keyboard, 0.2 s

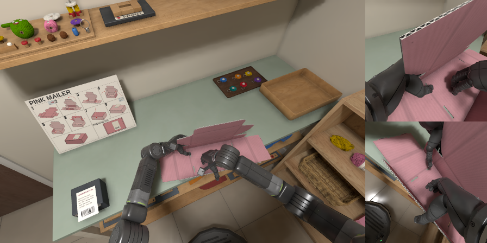R 94 790 306, 13 97 -21, -48 25 84, 89, tips 17 -6 123, 21 98 125, 4 98 125, -12 99 121, -28 99 105. L 1 782 411, 65 75 -8, -17 4 -99, 36, tips 15 -21 124, 21 -72 125, 4 -72 125, -12 -73 122, -27 -75 109. Base. Camera 1640, -4 80 60, 100 4 0

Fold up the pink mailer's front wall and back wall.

R> z4 middle -1 1 0 L> a2 r3 w5 k8 q2 l2 x3
